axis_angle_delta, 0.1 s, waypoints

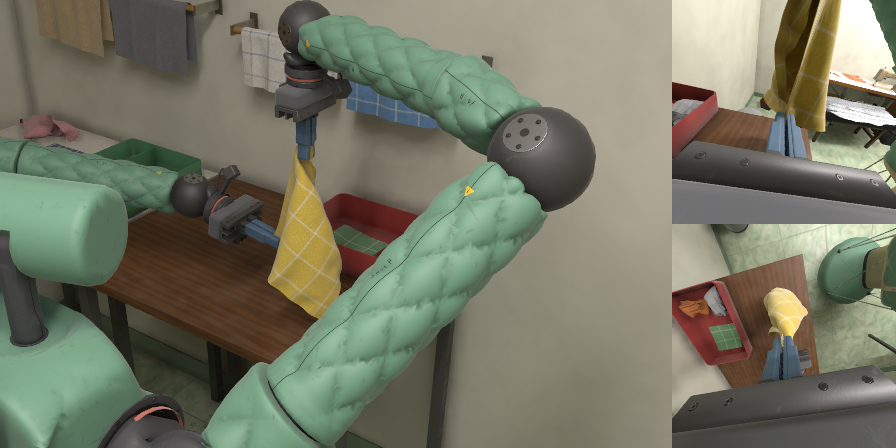R 620 -1 379, 0 0 -100, -100 0 0, 2. L 629 76 175, 2 -99 -17, -100 -2 -1, 2. Camera -357 -710 903, 73 48 -48, 56 -83 2

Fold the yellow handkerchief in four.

right position: 0.0 0.0 0.1; rotation: 0.72 -0.30 0.62 0.6; gripper: 0.3
left position: 0.0 0.1 0.0; rotation: 0.86 -0.30 -0.41 0.3; gripper: 0.3
